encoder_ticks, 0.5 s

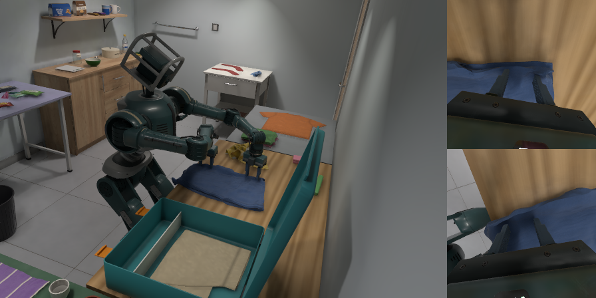R joints 89 -3 -99 105 -96 73 20, 281 127 815, 0 15 -99, 100 0 0, 50. L joints 75 30 -77 82 -104 93 128, 528 145 813, 1 -1 -100, 98 -21 1, 50. Torso joints 300. Base. Camera 809 -1247 1646, -27 85 -45, 93 35 9
3062,2009,918,3245,954,2880,2274,50,2898,2385,1176,2982,865,3107,3506,50,300,0,0,2048

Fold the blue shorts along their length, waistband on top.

3116,2074,981,3326,1013,2925,2282,50,2939,2409,1205,3039,907,3167,3537,50,301,0,0,2048
